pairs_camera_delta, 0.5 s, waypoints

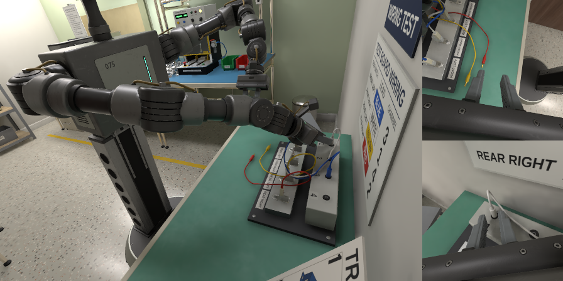R 360 -6 688, 89 26 38, 22 48 -85, 22. L 142 -119 801, -13 99 1, -88 -12 46, 30. Base. Camera 1309, -15 -84 -52

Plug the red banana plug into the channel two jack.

R: position x=-123 y=-23 z=-63 rotation rx=-2.2 ry=-9.2 rz=-1.3 grip=+8 | L: position x=-1 y=+0 z=+0 rotation rx=+0.1 ry=+0.0 rz=+0.0 | base forward=+0 left=+0 turn_left=+0.0
